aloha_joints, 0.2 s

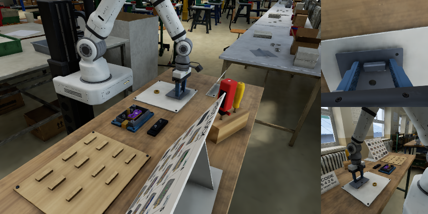R joints -17 29 119 0 32 20, 494 132 24, 0 0 -100, -5 -100 0, 52. Torso joints 508. Base. Camera 843 -729 490, -40 75 -52, 87 48 2
[-0.294, 0.506, 2.079, 0.006, 0.559, 0.341, 0.48, 0.508, 0.000, 0.000, 0.000]

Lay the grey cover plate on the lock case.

[-0.294, 0.505, 2.080, 0.006, 0.559, 0.340, 0.28, 0.508, 0.000, 0.000, 0.000]
